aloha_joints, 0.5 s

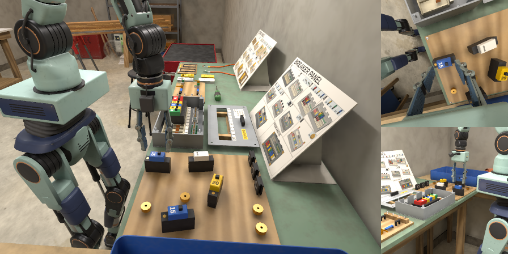R joints 6 22 -9 131 8 27 61, 377 -89 105, 1 0 -100, 99 11 1, 58. Torso joints 451. Base. Camera 580 -583 486, -17 83 -53, 98 21 1
[0.110, 0.393, -0.161, 2.280, 0.143, 0.472, 1.069, 0.42, 0.451, 0.000, 0.000, 0.000]

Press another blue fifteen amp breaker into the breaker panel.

[0.131, 0.484, -0.135, 2.281, 0.175, 0.384, 1.043, 0.42, 0.451, 0.000, 0.000, 0.000]
